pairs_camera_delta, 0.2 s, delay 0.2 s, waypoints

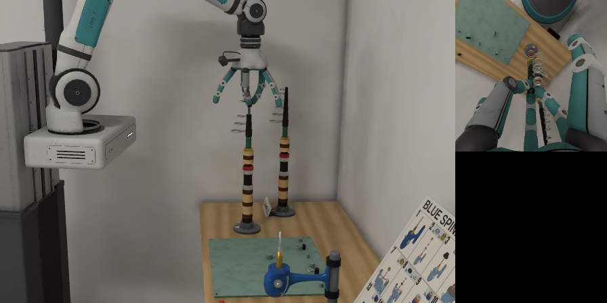R 63 -148 1753, -1 97 24, 27 -23 93, 6, tips 0 -10 145, 92 -30 144, 6 9 146, -7 9 146, -92 -30 144. Camera 681, 1 -97 -25

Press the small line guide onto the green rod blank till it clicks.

position x=+0 y=+17 z=+4 rotation rx=+0.4 ry=+0.3 rz=+0.1 grip=-2 thumb thumb_x=+0 thumb_y=+22 thumb_z=-15 index index_x=-2 index_y=+0 index_z=+1 middle middle_x=-14 middle_y=-17 middle_z=-15 ring ring_x=+13 ring_y=-17 ring_z=-14 little little_x=+1 little_y=+0 little_z=+0
